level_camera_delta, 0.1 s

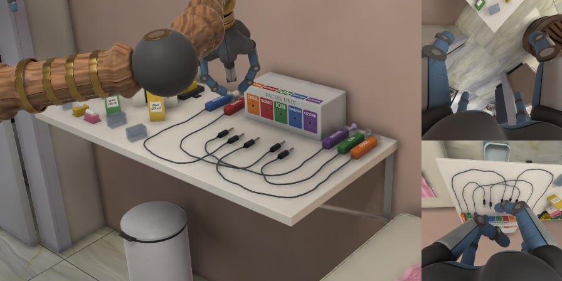R 4 642 1553, 8 96 25, -9 -25 97, 85, tips 0 34 122, 22 0 179, 0 139 161, -22 0 179. L -707 539 2120, 0 100 0, 72 0 -69, 195, tips 0 110 179, 110 0 179, 0 -110 179, -110 0 179. Base. Camera 1783, -3 45 89, 100 7 0

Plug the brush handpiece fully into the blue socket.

R497513525508516500501t500500500i500500500m500501499r500500500 L500500500
